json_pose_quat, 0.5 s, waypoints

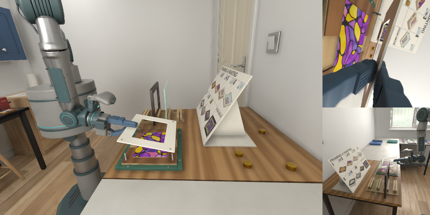R 485 -279 97, 98 0 -22, 22 1 98, 2. Base. Camera 677 -810 352, -13 94 -32, 99 11 -8
{"arm": {"position": [0.485, -0.279, 0.097], "rotation": [0.443, 0.551, 0.554, 0.440], "gripper": 0.002}, "base": [0.000, 0.000, 0.000]}

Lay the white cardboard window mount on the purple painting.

{"arm": {"position": [0.486, -0.277, 0.094], "rotation": [0.444, 0.550, 0.553, 0.441], "gripper": 0.000}}
